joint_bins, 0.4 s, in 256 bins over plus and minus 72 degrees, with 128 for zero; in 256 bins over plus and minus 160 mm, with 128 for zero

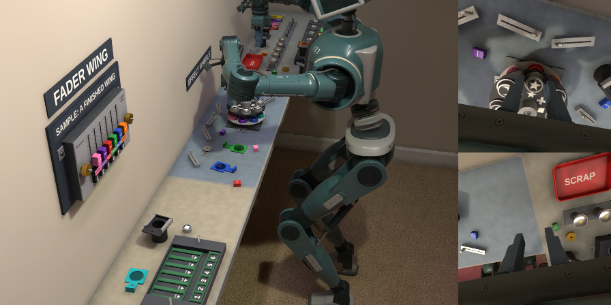R joints 106 62 -82 115 -73 107 -124, 383 -268 1017, -1 0 -100, 0 -100 0, 32. L joints 101 37 -92 110 -78 92 -107, 405 118 941, -4 1 -100, -1 -100 -1, 32. Torso joints 313. Base. Camera -32 1954 1885, 20 -83 -53, -97 -24 0

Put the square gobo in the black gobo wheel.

128 128 128 128 128 128 128 75 131 129 131 127 132 132 127 75 128 128 128 128
